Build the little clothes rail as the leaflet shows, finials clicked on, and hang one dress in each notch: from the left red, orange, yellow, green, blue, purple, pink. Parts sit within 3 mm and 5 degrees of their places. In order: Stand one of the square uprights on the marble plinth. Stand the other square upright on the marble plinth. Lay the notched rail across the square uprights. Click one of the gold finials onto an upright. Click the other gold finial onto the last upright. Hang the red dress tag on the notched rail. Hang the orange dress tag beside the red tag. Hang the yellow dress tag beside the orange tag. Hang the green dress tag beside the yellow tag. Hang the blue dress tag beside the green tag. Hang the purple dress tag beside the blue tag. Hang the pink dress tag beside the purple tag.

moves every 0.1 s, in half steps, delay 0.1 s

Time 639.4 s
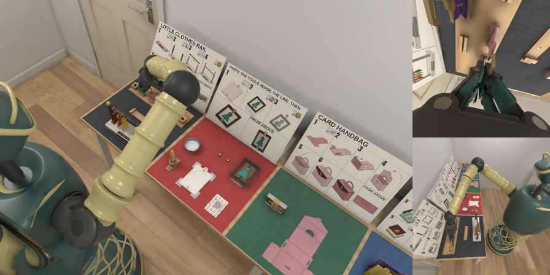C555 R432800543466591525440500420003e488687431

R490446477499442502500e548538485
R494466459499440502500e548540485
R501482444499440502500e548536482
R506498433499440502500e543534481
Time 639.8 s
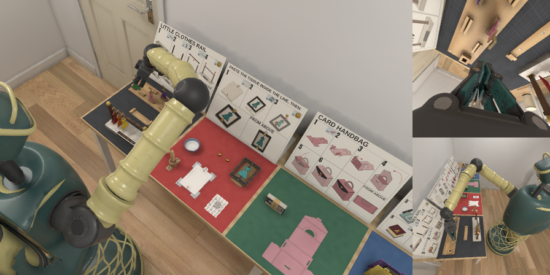C555 R430791537459591511475500403003e498694427

R508506427499438502500e538532482
R507508424497438500500e534530484
R508506427498440499500e527524486
R508508427497440500500e523520488
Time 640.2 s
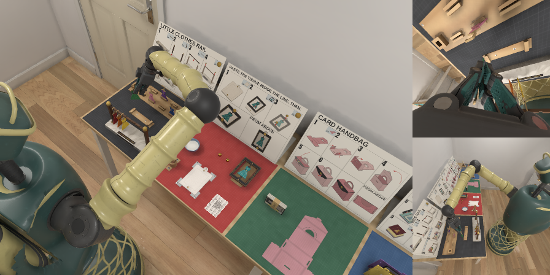C555 R432792519459591490526501403003e505700423

R509508425497438500500e519516489
R508506427499438502500e516512490
R505506427498440499500e513510490
R501506429498442499500
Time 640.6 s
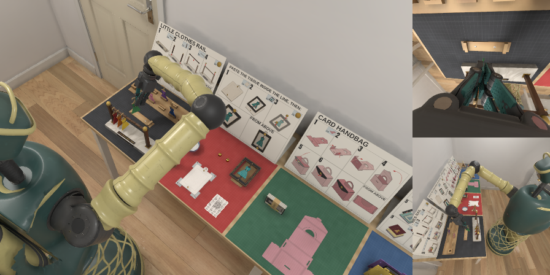C555 R434793505466591475561501421003e509703420

R493504438498462499500
R486504450498482499500
R483502463e505498491
R485500477499498502500
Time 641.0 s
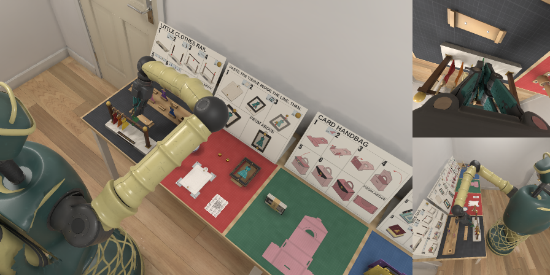C555 R432794493474591468578501438003e510702417

R493500489
hold
hold
hold
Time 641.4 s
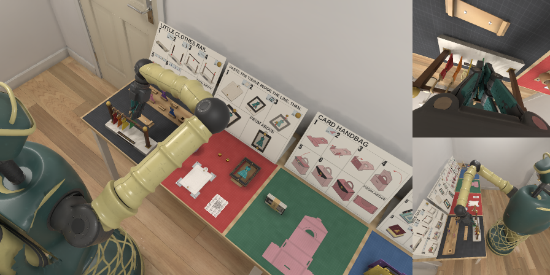C555 R430794491473591467579501438003e511702417

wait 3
R492500491
R485500483501500498500
R484500482
R487500484
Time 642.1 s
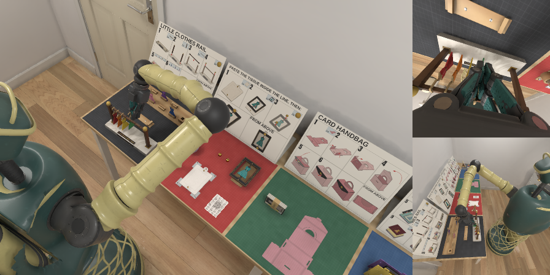C555 R428794489474591468579501438003e510700416

R492504488
R493506492
R495506496
R498508499
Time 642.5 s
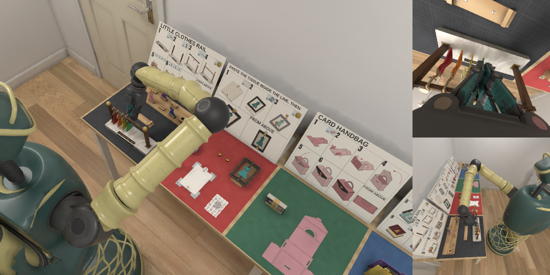C555 R426795486474591468579501438003e510700416

R500508500
R500508500e503508503
Re503508503
hold
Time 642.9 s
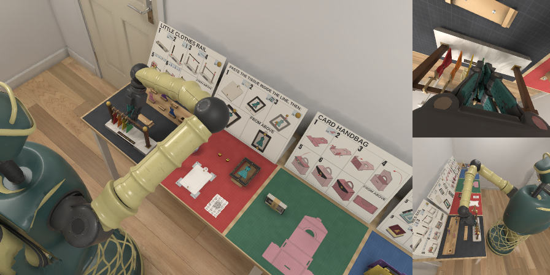C555 R426797486474591468579501438003e511701417

hold
R500500500500500500510
R500500500500500500506
hold
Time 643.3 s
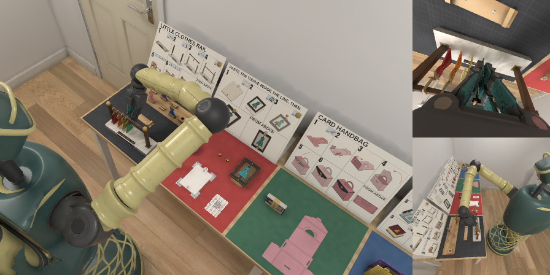C555 R426797486474591468579501438013e511701417

hold
hold
hold
R507482511
R518464522500502500512
